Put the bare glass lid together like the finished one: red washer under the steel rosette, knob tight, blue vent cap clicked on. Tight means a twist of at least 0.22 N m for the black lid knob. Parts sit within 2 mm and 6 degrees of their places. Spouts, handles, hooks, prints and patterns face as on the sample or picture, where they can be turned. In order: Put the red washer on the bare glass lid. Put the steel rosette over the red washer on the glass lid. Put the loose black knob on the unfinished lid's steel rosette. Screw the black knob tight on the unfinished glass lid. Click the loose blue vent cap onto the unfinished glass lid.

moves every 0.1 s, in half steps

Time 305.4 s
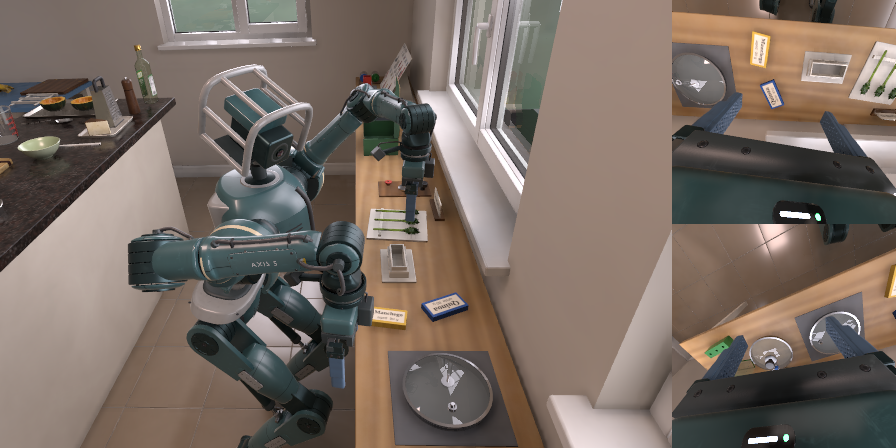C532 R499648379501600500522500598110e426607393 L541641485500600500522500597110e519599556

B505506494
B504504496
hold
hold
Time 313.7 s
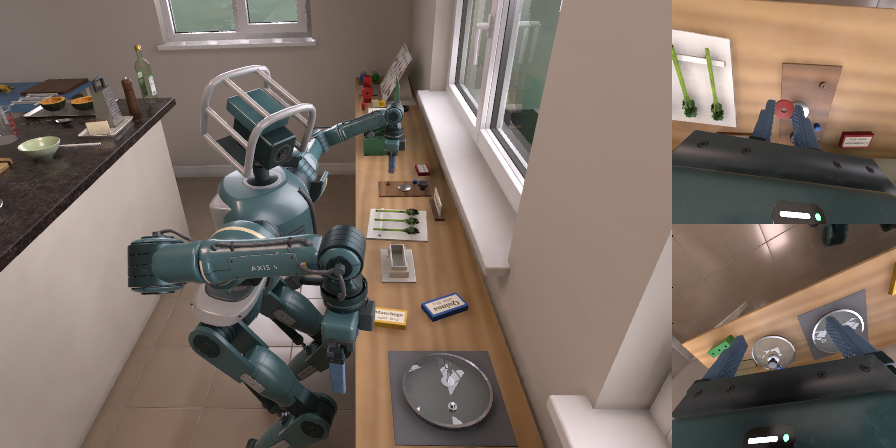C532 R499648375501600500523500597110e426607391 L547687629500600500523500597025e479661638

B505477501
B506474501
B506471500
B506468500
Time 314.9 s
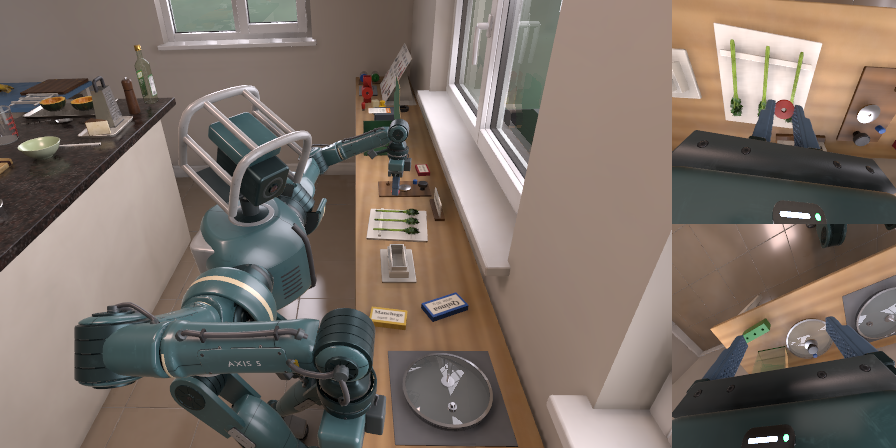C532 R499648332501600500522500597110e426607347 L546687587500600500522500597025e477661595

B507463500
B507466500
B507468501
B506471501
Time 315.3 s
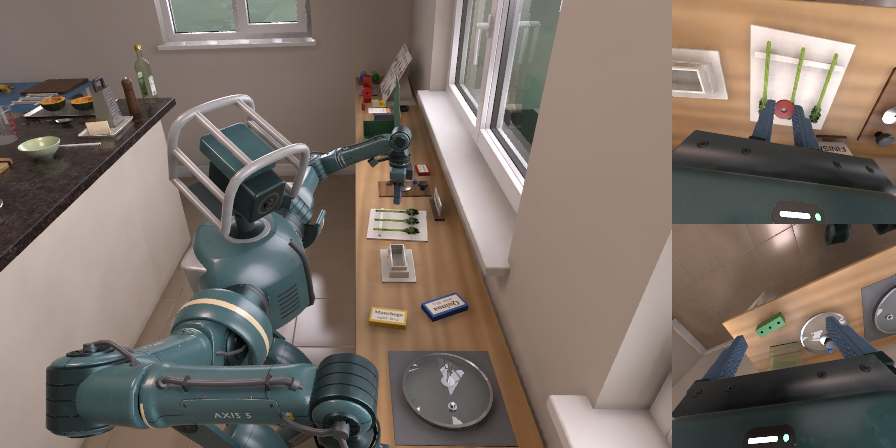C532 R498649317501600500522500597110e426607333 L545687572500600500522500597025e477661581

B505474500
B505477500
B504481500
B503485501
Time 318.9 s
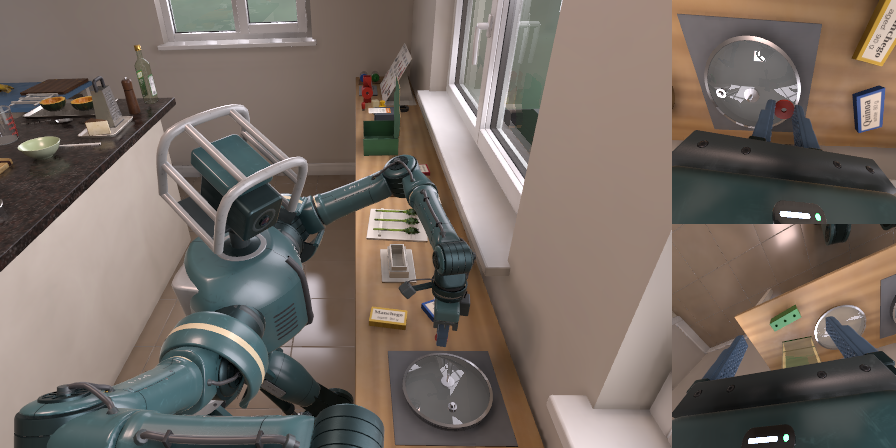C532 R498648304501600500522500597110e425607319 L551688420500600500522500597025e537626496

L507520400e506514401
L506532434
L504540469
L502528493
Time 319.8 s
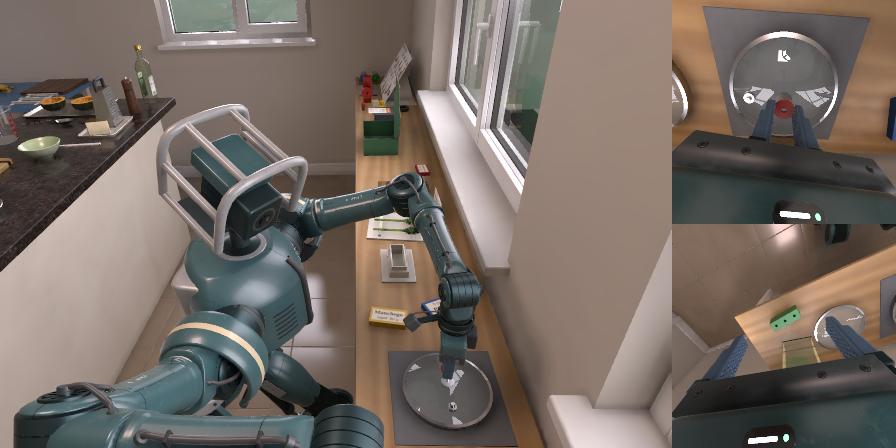C532 R498648304501600500522500597110e425607319 L552695408500600500522500597025e539630481

L506508501
L506510501
L506510501
L502510499
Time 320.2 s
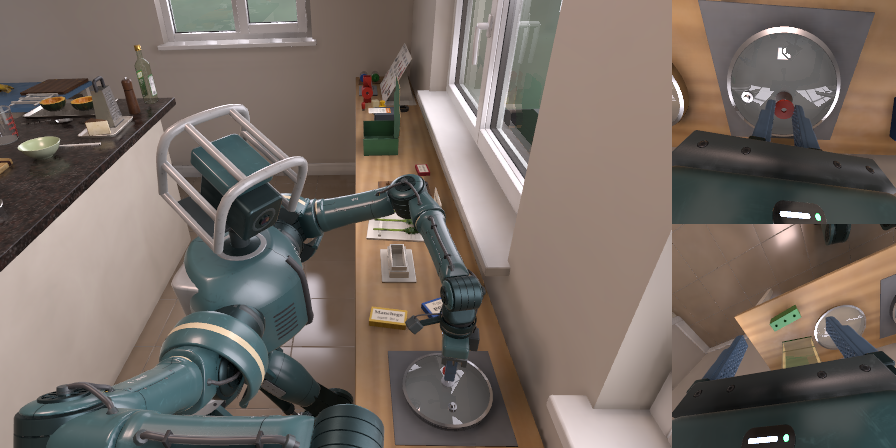C532 R498648304501600500522500597110e425607319 L553697408500600500522500597025e539632481

L500510500
L500510500
L500510500
L500510500
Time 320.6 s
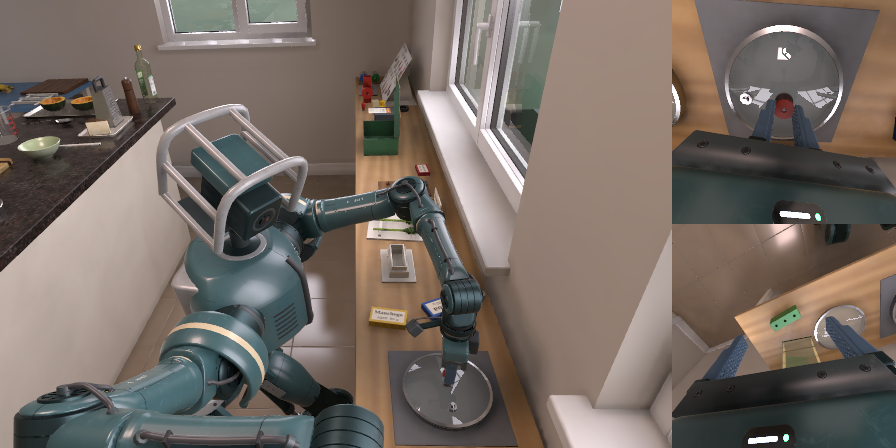C532 R498648304501600500522500597110e425607319 L553699408500600500522500598025e539633481

L500510500
L500510500
L500512500
L500512500
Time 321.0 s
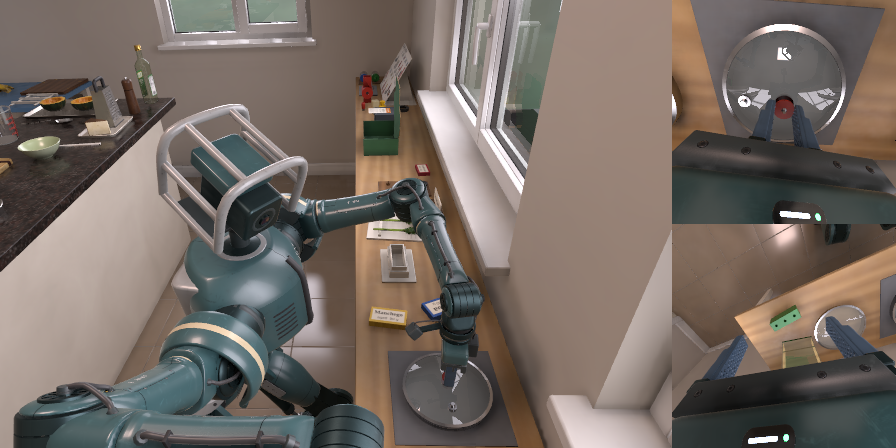C532 R498648304501600500522500597110e425607319 L553701408500600500522500597025e540634481

L500510500
L500510500
L500508500500500500510
hold
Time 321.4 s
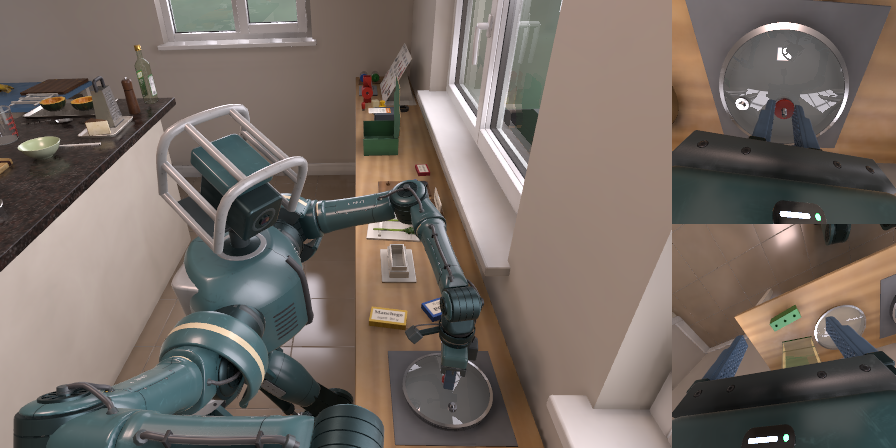C532 R498648304501600500522500597110e425607319 L553703408500600500522500597029e540635481

hold
hold
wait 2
L500482500
L500462503
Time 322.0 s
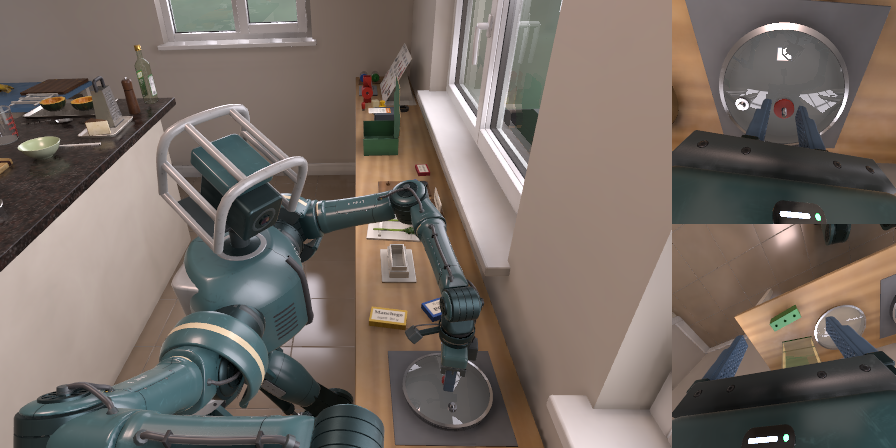C532 R498648304501600500522500597110e425607319 L553702408500600500522500597035e540635481

L500438513e491464515
L501426527
L502438554
L503464574500500500527
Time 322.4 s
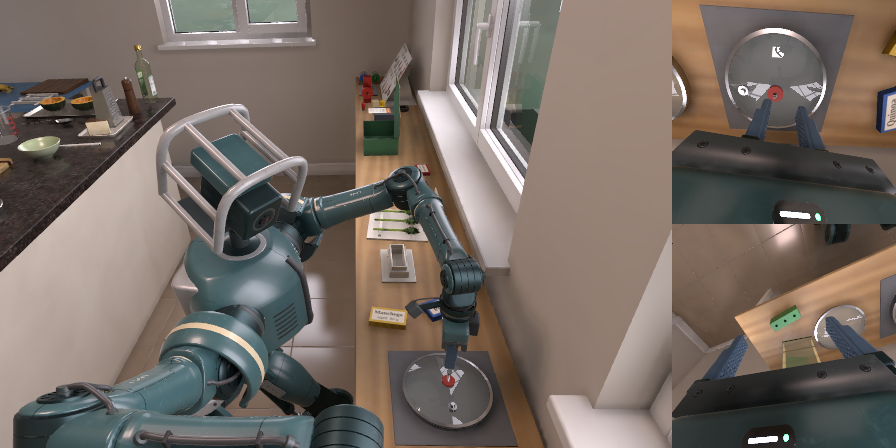C532 R498648304501600500522500597110e425607319 L553689414500600500522500597035e538628487

L503486572
L501496553
L500500528
hold
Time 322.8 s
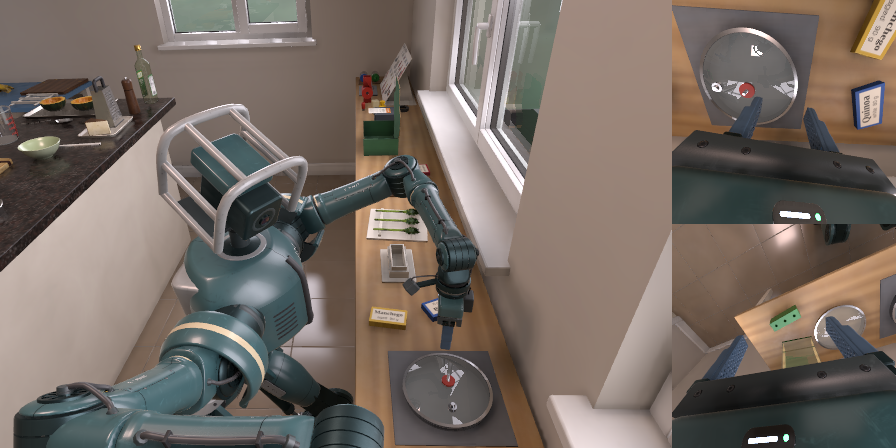C532 R498648304501600500522500597110e425607319 L553687425500600499522501597062e538627499

hold
hold
hold
hold
B500501500
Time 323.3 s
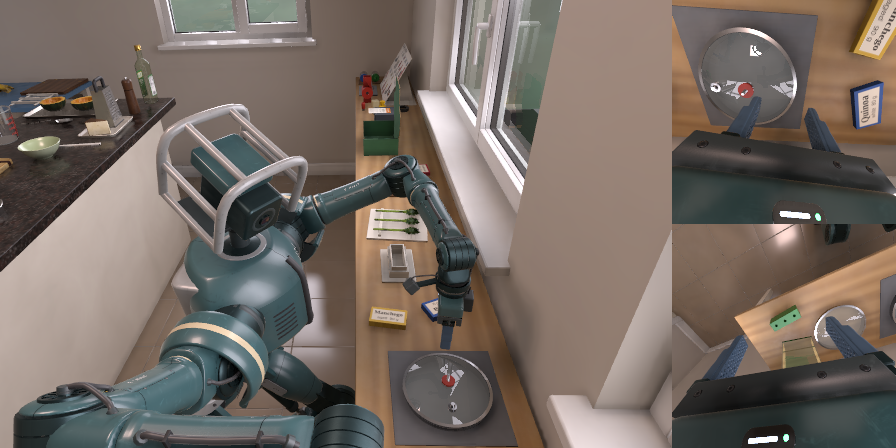C532 R498648304501600500522500597110e425607319 L553687425500600500522500597062e538627499

B499504500
B498508500
B497513500
B497517500
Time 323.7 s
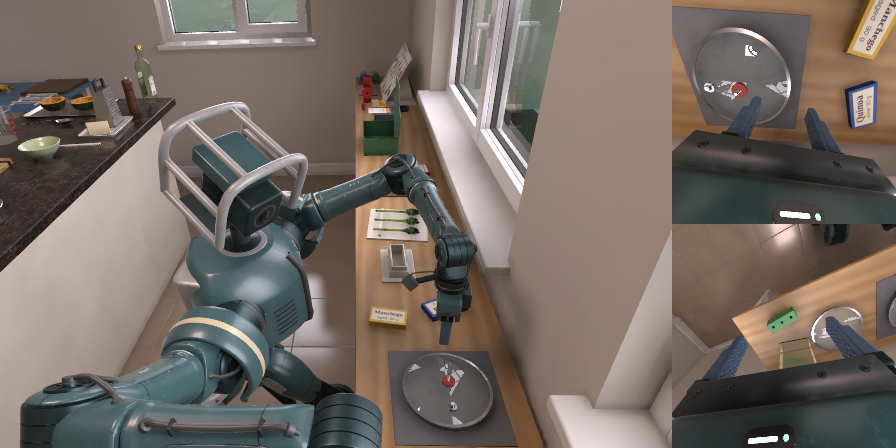C532 R498649308501600500522500597110e425607322 L553687429500600500522500597062e538627502

B496521500
B496524499
B495528499
B494531500
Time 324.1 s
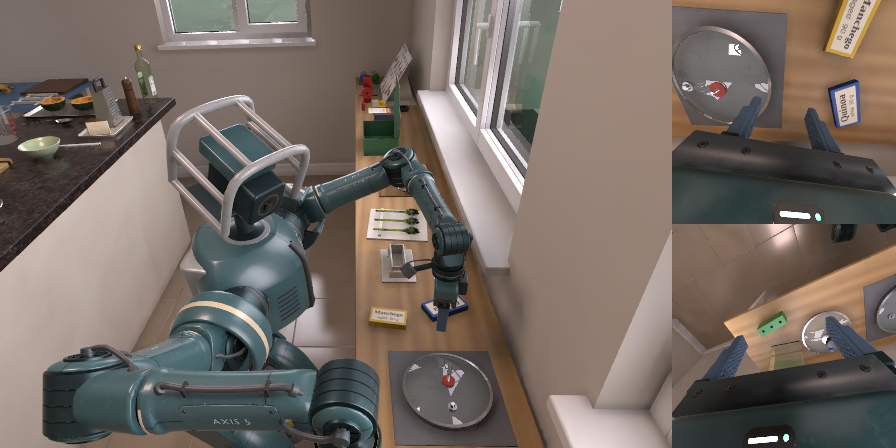C532 R498649319501600500522500597110e426607332 L554687440500600500523500597062e538627512

B493533500
B493535500
B493537499
B492539499
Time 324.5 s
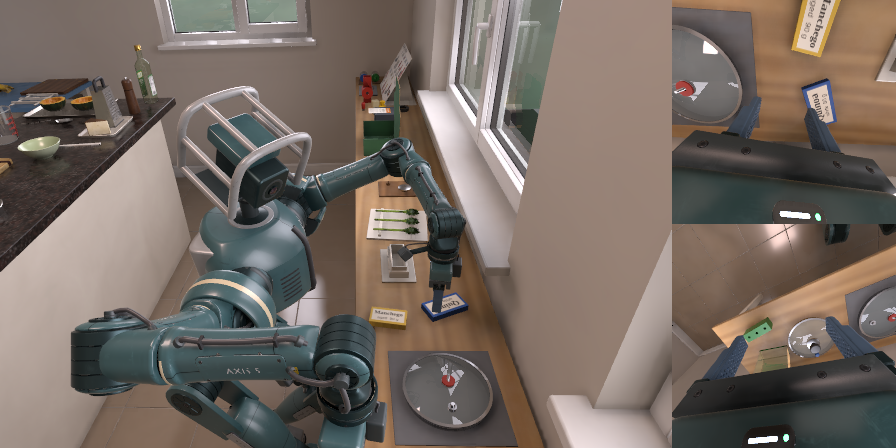C532 R499649332501600500522500597110e426607347 L554687453500600500523500597062e539627526

B492539499
L500500500 B492540500
B493539500
B493539500
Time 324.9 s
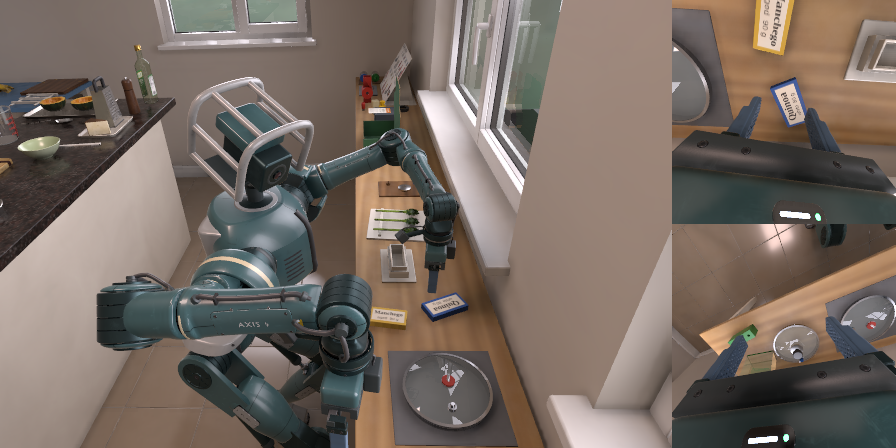C532 R499648351501600500523500597110e426607364 L555687472500600500523500597062e539627543

B493537499
B493536499
B493534499
B493532500
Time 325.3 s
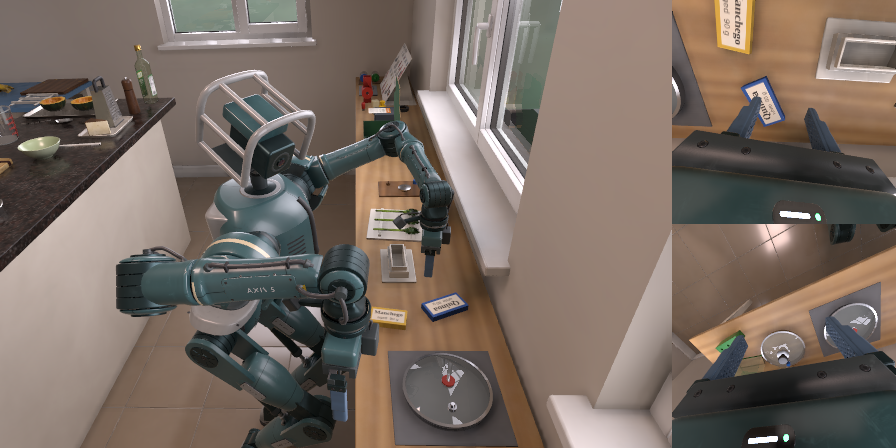C532 R499648364501600500523500597110e427607380 L555687485500600500523500597062e540627558

B494528500
B495525500
B496522500
B497518500
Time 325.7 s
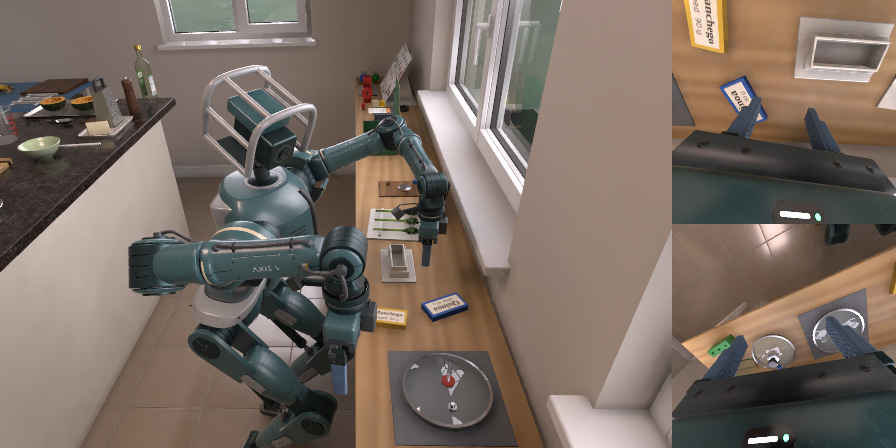C532 R499648375501600500523500597110e427607391 L555687496500600500523500597062e540627570

B498513500
B498509499
B499505499
hold
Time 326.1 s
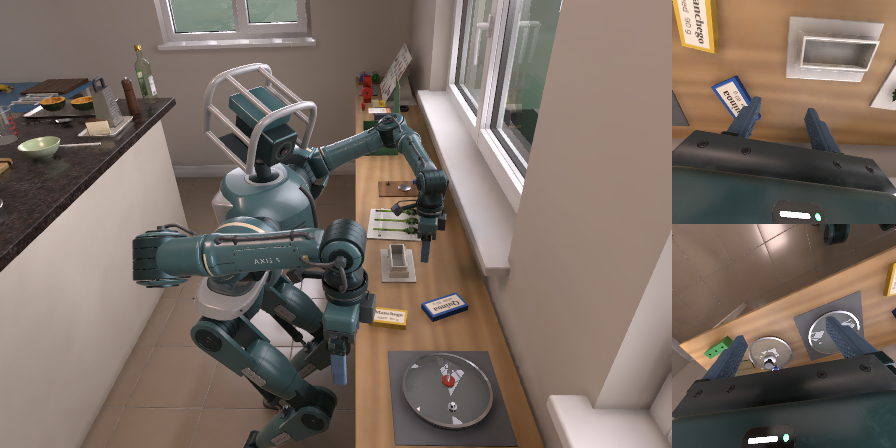C532 R499648380501600500523500597110e427607395 L556687500500600500523500597062e540627574

hold
hold
hold
hold
hold
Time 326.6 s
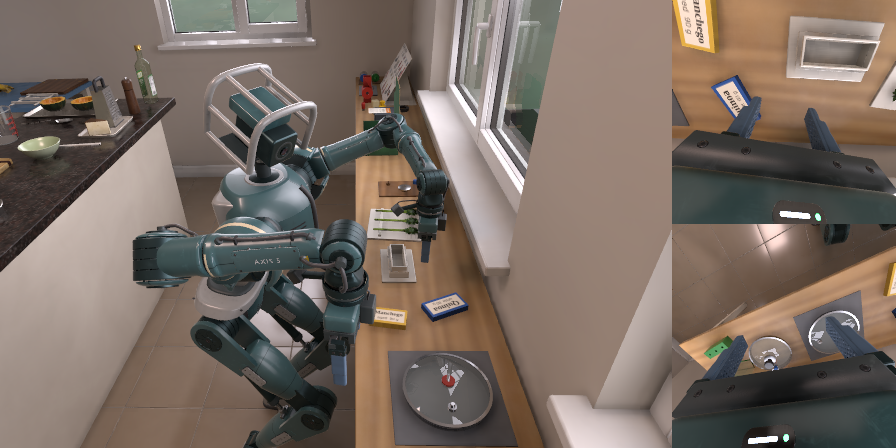C532 R499648380501600500523500597110e427607395 L556687500500600500523500597062e541627574

L501500520
L502502542
L504502569
L504502589
